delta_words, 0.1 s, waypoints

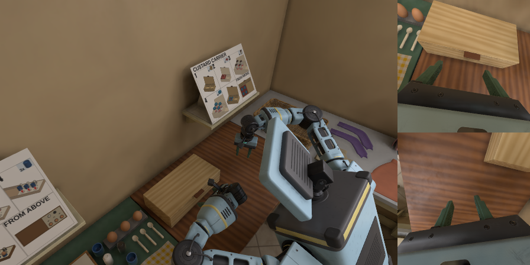R 240 962 950, -3 100 1, -96 -3 28, 48. L 43 977 686, -50 74 45, 66 -1 75, 95. Base. Camera 1141, 0 65 76, 100 0 0

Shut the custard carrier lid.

done
